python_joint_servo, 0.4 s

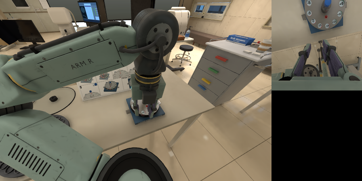R joints -70 112 39 135 -142 -104 95, 428 -37 150, 1 0 -100, 7 -100 0, 36. Torso joints 550. Base. Camera 238 -2 435, 72 -2 -69, -3 -100 0
arm.servo_j([-1.230, 1.954, 0.685, 2.348, -2.479, -1.823, 1.650])
arm.gripper.move(0.036)
torso.move(0.550)
base.move(0.000, 0.000, 0.000)

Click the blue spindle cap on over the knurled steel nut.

arm.servo_j([-1.232, 1.954, 0.679, 2.349, -2.494, -1.825, 1.645])
